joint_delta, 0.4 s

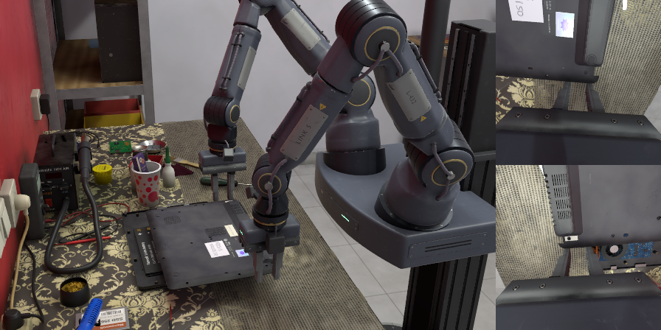R joints 5 38 8 117 -45 34 -49, 406 -175 64, 1 4 -100, 100 0 1, 26. L joints -8 38 -9 117 -28 28 -64, 405 181 64, 1 -4 -100, -100 0 -1, 26. Torso joints 499. Base. Camera 733 1121 747, -26 -87 -41, -96 29 1

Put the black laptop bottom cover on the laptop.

R502500506501504495496500 L503499507500505496498500 B505494501
